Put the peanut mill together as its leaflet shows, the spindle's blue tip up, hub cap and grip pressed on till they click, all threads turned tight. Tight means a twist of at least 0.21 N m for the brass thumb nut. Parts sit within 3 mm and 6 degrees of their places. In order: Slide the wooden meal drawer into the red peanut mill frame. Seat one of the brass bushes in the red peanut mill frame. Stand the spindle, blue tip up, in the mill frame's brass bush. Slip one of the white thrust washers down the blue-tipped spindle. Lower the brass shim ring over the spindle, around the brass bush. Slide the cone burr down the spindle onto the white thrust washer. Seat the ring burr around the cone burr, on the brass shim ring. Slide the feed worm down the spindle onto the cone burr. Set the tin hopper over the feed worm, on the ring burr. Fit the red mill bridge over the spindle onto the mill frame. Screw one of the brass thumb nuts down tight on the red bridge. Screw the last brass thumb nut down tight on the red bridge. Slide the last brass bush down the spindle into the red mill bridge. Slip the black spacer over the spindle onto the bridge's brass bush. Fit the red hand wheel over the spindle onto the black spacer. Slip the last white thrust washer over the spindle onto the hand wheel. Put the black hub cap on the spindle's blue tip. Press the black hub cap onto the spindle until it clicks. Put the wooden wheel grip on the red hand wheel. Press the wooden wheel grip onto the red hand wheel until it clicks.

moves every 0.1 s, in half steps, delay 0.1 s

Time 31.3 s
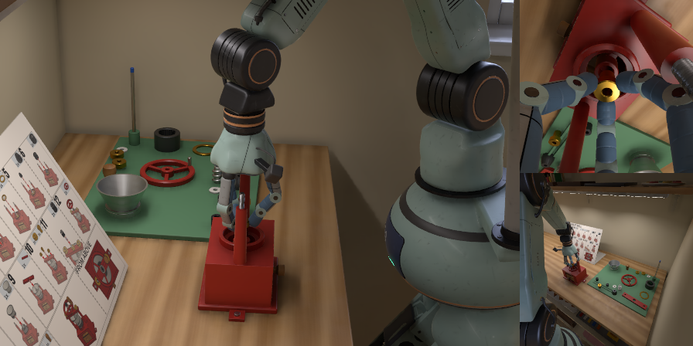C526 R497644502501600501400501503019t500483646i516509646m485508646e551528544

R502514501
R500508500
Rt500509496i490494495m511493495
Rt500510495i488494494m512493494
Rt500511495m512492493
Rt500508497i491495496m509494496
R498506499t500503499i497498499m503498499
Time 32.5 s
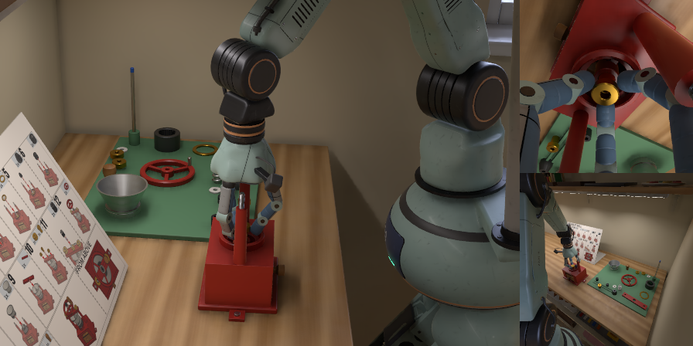C526 R497647502501600501400501503024t500479647i518510646m483509646e550529543

Rt500499500i500501500m498502500
R500498500t500499500i500501501
R500488500i501501501
R501478498
R501476498499500502500
R500480500
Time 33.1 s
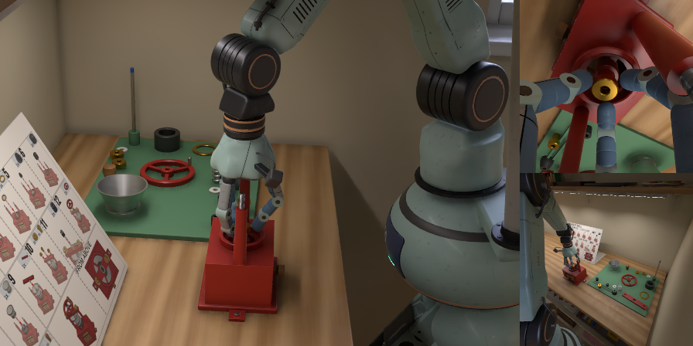C526 R497644502501600501400501503029t500477647i520511646m481511646e551528544

R500488500
hold
R500500500
hold
Rt500509500i491495500m509495500
Rt500511500i490495500
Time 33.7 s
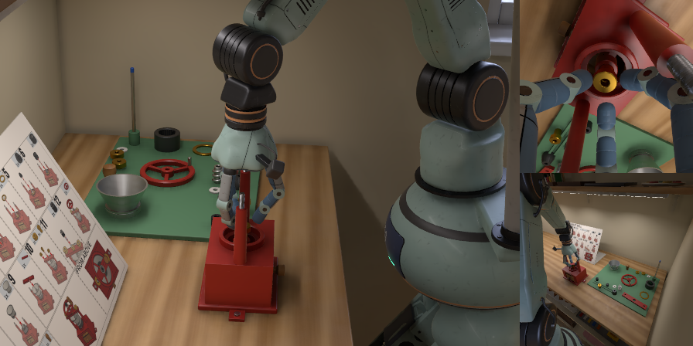C526 R498641502500600500400500503028t500478647i520511647m481511646e553527545

hold
Rm504498500
hold
hold
hold
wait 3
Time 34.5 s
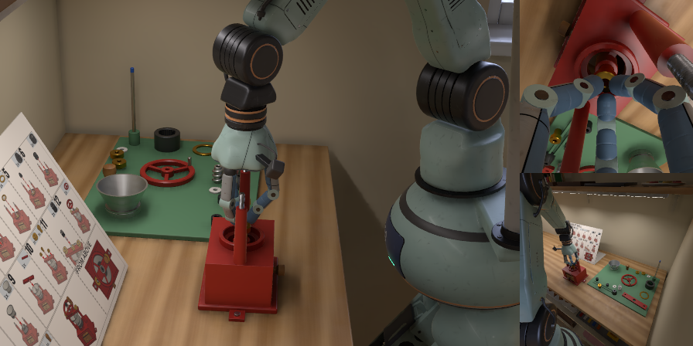C526 R498641502500600500400500503007t500488647i510506647m490506647e553527545

R500512500
R500522500
R500524500
R502526501m499500501
R502532501i500499500m497501502
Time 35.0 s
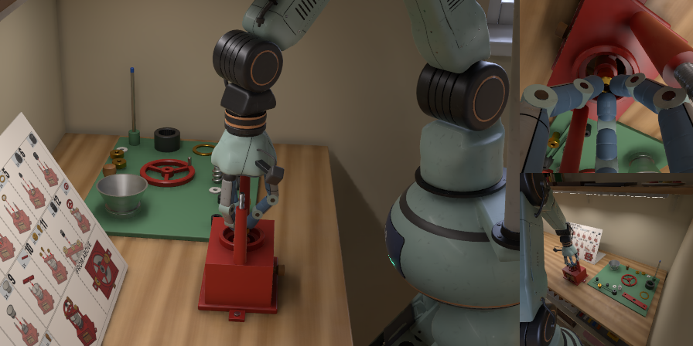C526 R497644502500600500400500503006t500489646i511506647m492505645e551528544

R500536500t500499501m494502504
R500538500t500498501i499499500m491503505
R502536501t500498502i498499500m490503506
R502534501m489504506
hold
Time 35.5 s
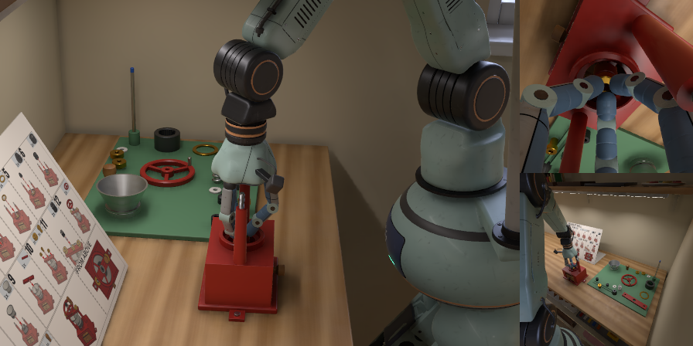C526 R498647502499600500400499503005t500489646i511506647m492505645e550529543

hold
R499514502
R499494502t500499501i499500500m495502503
R500480503t500498500m493503504
R502472501m495503502
R501480498t500500499m500500499
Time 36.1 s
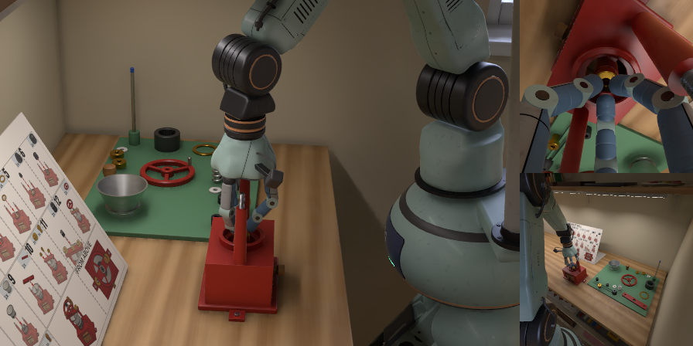C526 R497644502500600500400500503010t500488647i510506647m487507649e551528544

Rm503499498
Rt500501500
hold
R497496500t500494500i506503499m496503499
R486478500500500503500t500489500i510506500m491505500
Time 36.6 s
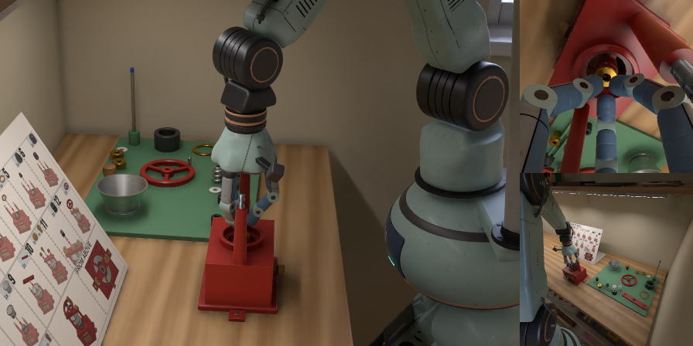C526 R498642502500600500400500503008t500488647i510506647m489506647e552527545

R469456503
R448448522502500504500
R435452545503500507500
R433460565504500508500
R438468579504500508500
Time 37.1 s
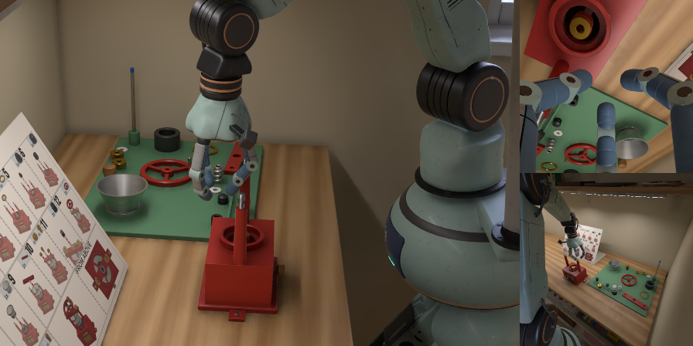C526 R483630511495600502400495503030t500477647i520512647m480511647e552527549

R447476587503500509500
R450480592505500511500
R454484595506500509500
R455488593504500508500
R459490594504500508500
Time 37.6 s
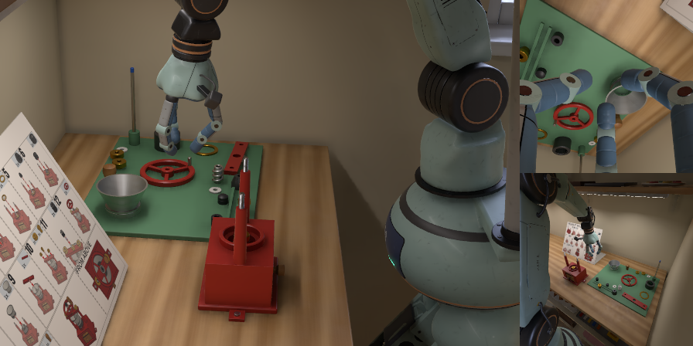C526 R471625534488599505401488502030t500477647i520512647m480511647e553526555

R460490596504500508500
R461492597504500508500
R461494597504502508500
R463494599506500509500
R465496600506500509500
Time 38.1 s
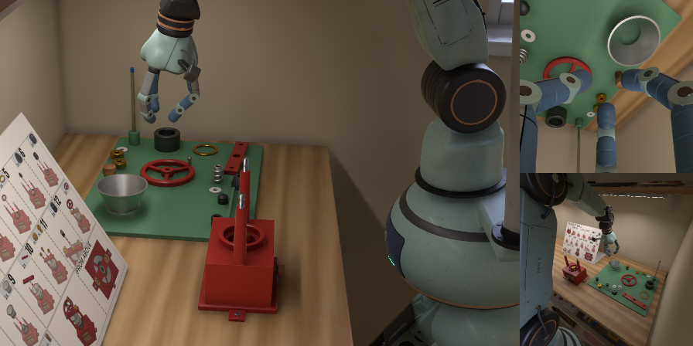C526 R458622563480598508402480502030t500477647i520512647m480511647e550526562

R465496600503500509500
R466498598503500509500
R466498601506500509500
R469498600506500509500
R468498602504502508500
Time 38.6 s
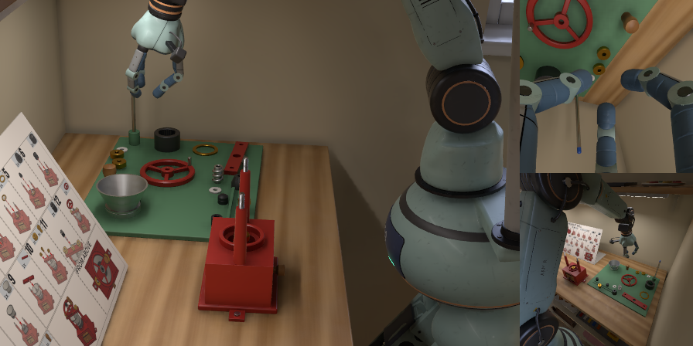C526 R449621591473595511404472501030t500477647i520512647m480511647e546529570

R468500602504502508500
R469502600504500508500
R470500599503500509500
R471500597505500511500
R472502593504500508500
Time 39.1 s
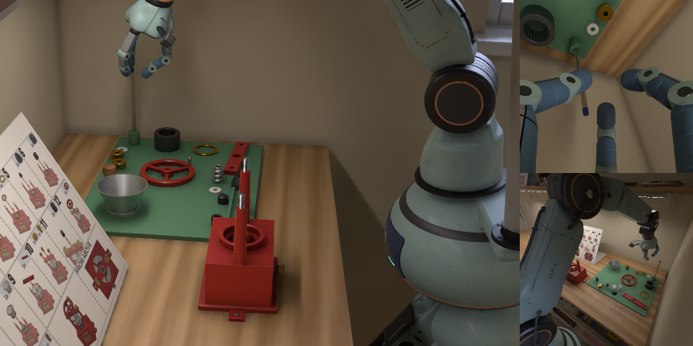C526 R441621616466593514406466500030t500477647i520512647m480511647e540534577

R481502570504500505500
R487502547504500505500
R494500523
R498500506
hold
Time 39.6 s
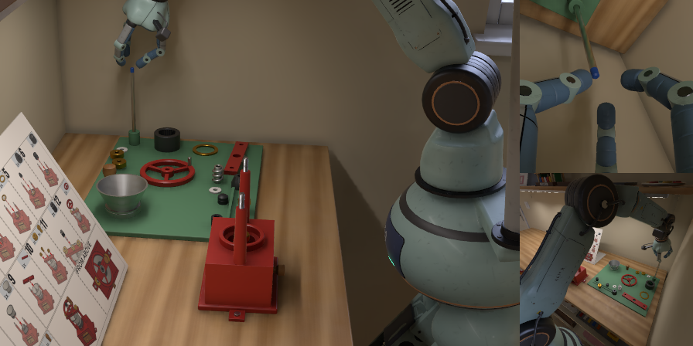C526 R437621630463591516407462499030t500477647i520512647m480511647e536538584

hold
R500512500496500492500
R500524503493500483500
R497536505490500476500
R497542505488500472500
R499544504486500471500
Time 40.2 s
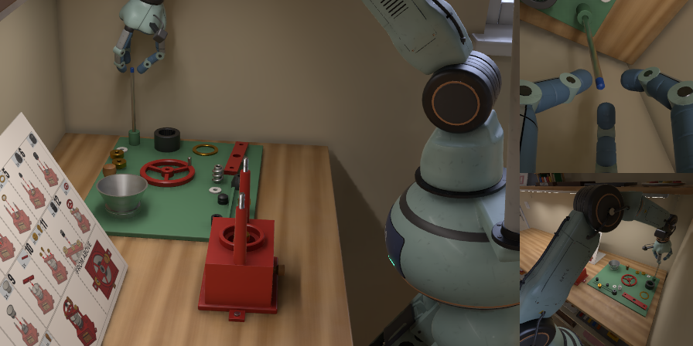C526 R437626631473596512404473501030t500477647i520512647m480511647e530544587

R499544504486500471500
R499546504489500473500
R499548502492500477500
R500542500
R500532500
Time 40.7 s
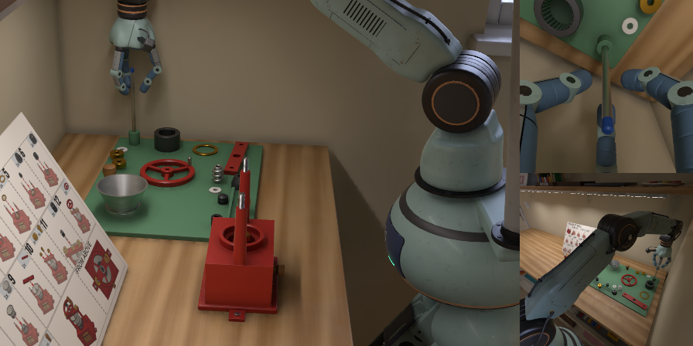C526 R438639631498600501400498502030t500477647i520512647m480511647e517563594

R502514501500500500500
R500506500
hold
R500500500
Rt500505500i495497500m505497500
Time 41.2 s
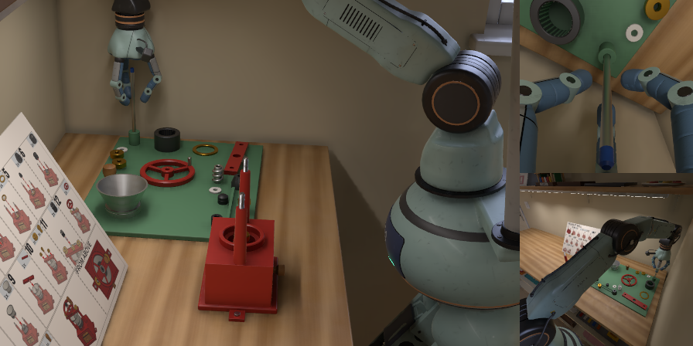C526 R438643631500600500400500502030t500477647i520512647m480511647e516566595

hold
Rt500505500i495497500m505497500
Rt500505500i495497500m506497500
Rt500505500i495497500m505497500
Rt500505500i495497500m506497500
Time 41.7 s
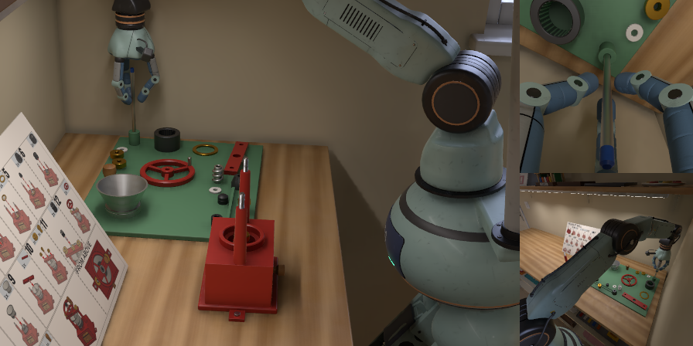C526 R438643631500600500400500502015t500484647i513508647m486508647e516566595

Rt500505500i495497499m506497499
Rt500505500i495497499m506497499
Rt500505500i495497500m505497500
Rt500503498i495497497m505497497
Rt500508495i489493492m511493492
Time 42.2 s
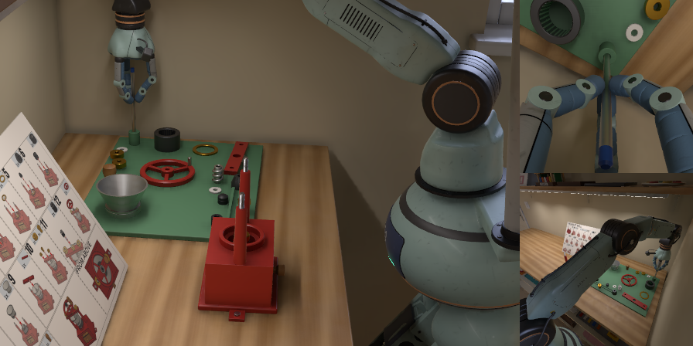C526 R438643631500600500400500502004t500490648i509506648m492505648e516566595

Rt500512492i484490488m517490488
R500496500t500513493
R500478500
R500460500
R502452497
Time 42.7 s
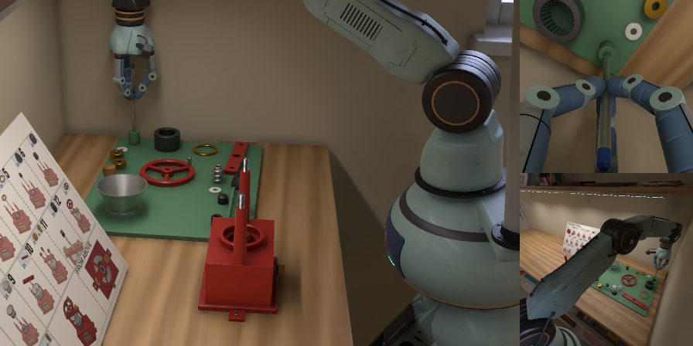C526 R438639631500600500400500502002t500490646i508505646m493504646e516565595

R506452487
R520460458
R534470426
R542476408
R545480404
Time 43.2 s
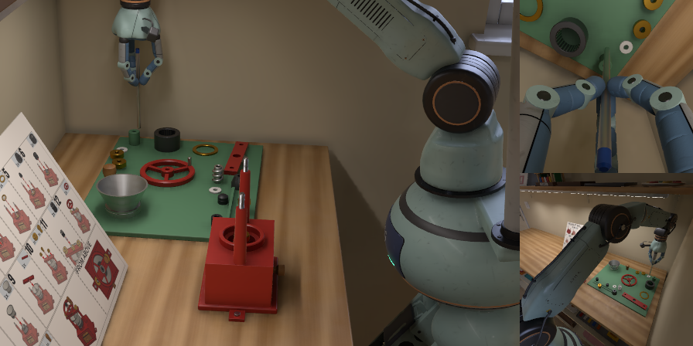C526 R444629617499600500400499502002t500490646i508505646m493504646e524549586

R543484406
R545484404
R545484404
R543484406
R543486406498502499500
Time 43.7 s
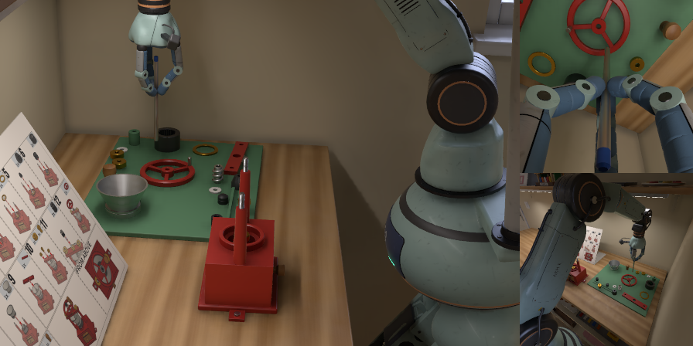C526 R455625594499600501400499502002t500490646i508505646m493504646e535537575

R542486405
R543488406
R543488406
R543488406
R543488406
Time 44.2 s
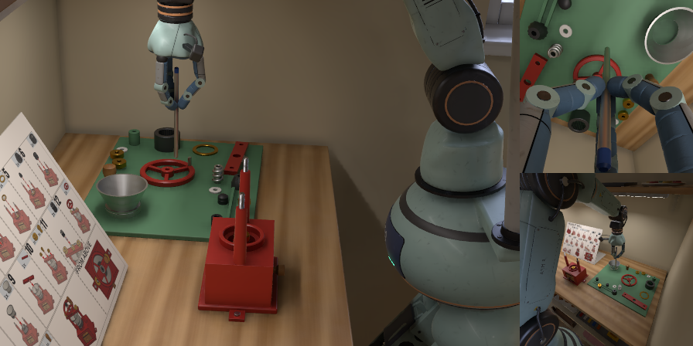C526 R469622565499600500400499503002t500490646i508505646m493504646e550527564

R543488406
R543488406
R545490404
R543490406
R542492408
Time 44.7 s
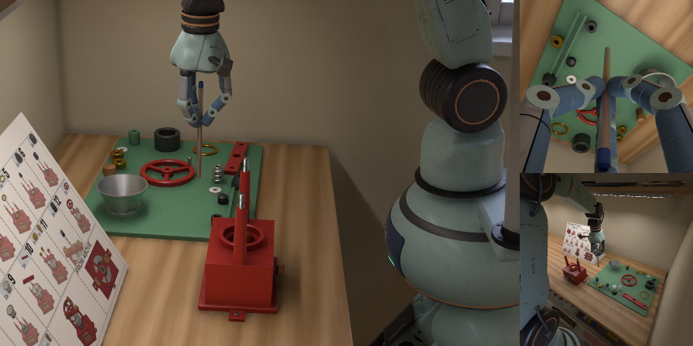C526 R480619541499600500400499503002t500490646i508505646m493504646e558523560

R542492405
R543494403
R543494406
R541496409500500500500
R537498416
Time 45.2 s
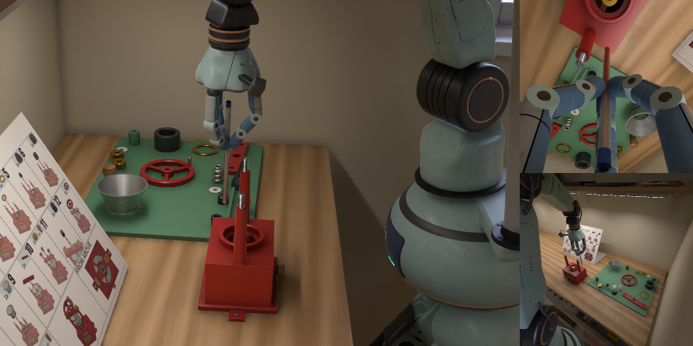C526 R492617515500600500400500503002t500490646i508505646m493504646e562522555

R528502435
R520506458
R510504478
hold
hold
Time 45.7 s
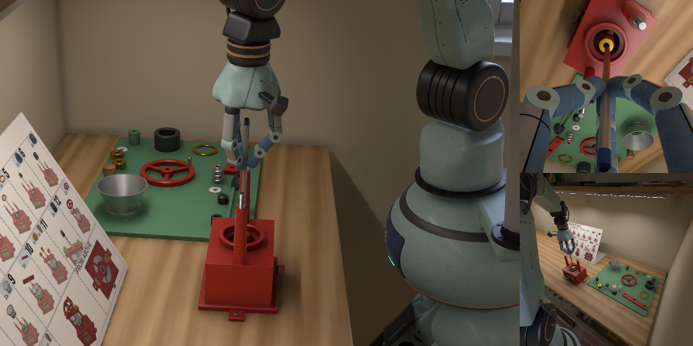C526 R498618502500600500400500503002t500490646i508505646m493504646e562522551

hold
R499514502501500498500
R499528502
R499526502
R500518500
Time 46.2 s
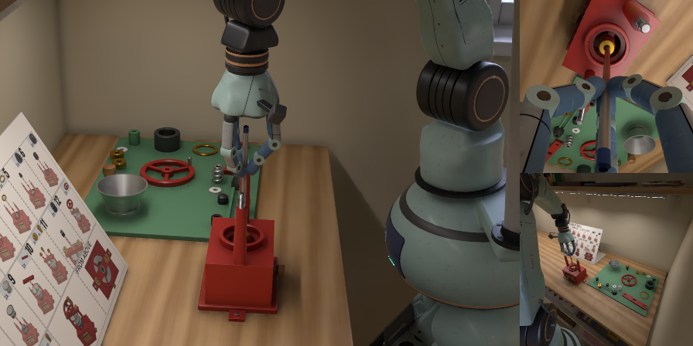C526 R497622502501600501400501504002t500490646i508505646m493504646e560523550

R500520500
R500526500
R500530500
R500528500
R500516500
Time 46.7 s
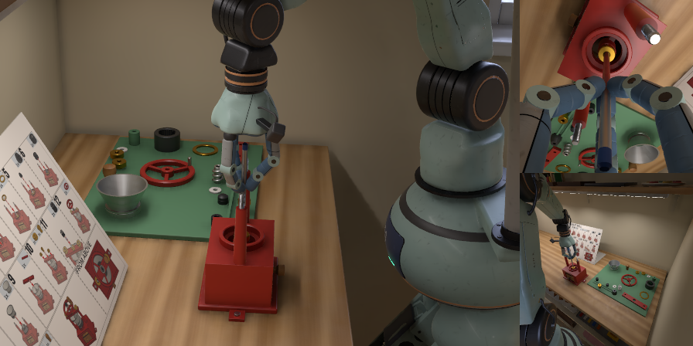C526 R497629502500600501400500503002t500490646i508505646m493504646e557524548

hold
R502502501
hold
Rt500512493i486491491m515492490
Rt500501500i496497498m505498497
Rt500478507i520511507m482511506
Rt500447506i540523507m452528506
